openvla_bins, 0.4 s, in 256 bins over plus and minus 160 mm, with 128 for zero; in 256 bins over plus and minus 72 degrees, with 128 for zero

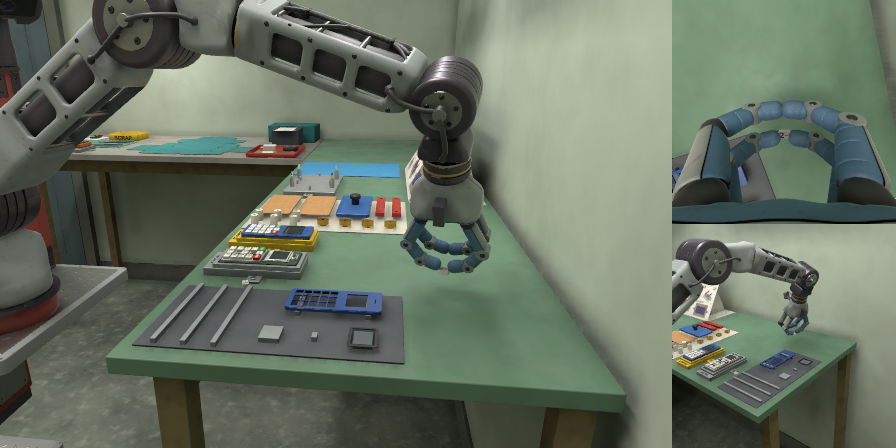R 162 55 697, 14 80 59, 92 12 -38, 0, tips 18 -7 130, 18 5 130, -18 12 131, -18 -12 131. Base. Camera 1141, 0 -95 -31

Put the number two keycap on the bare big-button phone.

59 119 152 128 163 139 0 128 128 128 128 128 128 128 128 128 128 128 128 128 128 128
